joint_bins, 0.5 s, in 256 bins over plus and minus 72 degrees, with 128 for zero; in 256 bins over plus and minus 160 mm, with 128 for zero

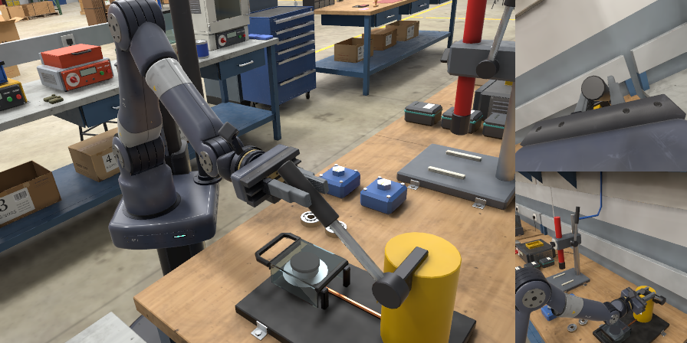R joints -36 31 94 -2 -37 10, 575 389 317, 79 61 4, 61 -78 -15, 27. Torso joints 520. Camera 1105 320 631, -89 -1 -46, 4 99 -9

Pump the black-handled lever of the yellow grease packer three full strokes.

128 144 138 130 79 129 1 128
